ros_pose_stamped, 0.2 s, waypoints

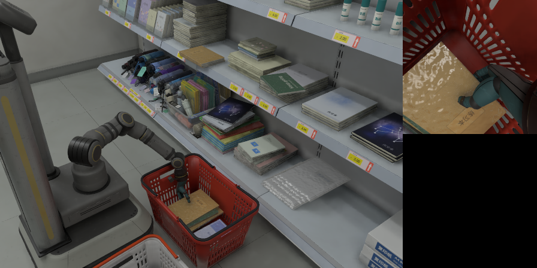R 459 -102 100, 1 -78 -63, -1 63 -78, 28, tips 13 19 104, 18 60 105, 4 61 105. Base. Camera -283 -1175 1378, 51 66 -56, 79 -61 0
pose: {position: {x: 0.4594, y: -0.1024, z: 0.0998}, orientation: {x: -0.005, y: 0.902, z: -0.433, w: 0.004}}
gripper: {position: 0.0283}
thumb: {thumb_x: 0.0129, thumb_y: 0.0191, thumb_z: 0.1042}
index: {index_x: 0.0176, index_y: 0.0595, index_z: 0.1052}
middle: {middle_x: 0.0037, middle_y: 0.0606, middle_z: 0.1049}
base: {forward: 0.0000, left: 0.0000, turn_left: 0.000}

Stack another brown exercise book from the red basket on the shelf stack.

pose: {position: {x: 0.4596, y: -0.1009, z: 0.1133}, orientation: {x: -0.005, y: 0.886, z: -0.464, w: 0.005}}
gripper: {position: 0.0154}
thumb: {thumb_x: 0.0139, thumb_y: 0.0291, thumb_z: 0.1022}
index: {index_x: 0.0176, index_y: 0.0535, index_z: 0.1042}
middle: {middle_x: 0.0037, middle_y: 0.0586, middle_z: 0.1049}
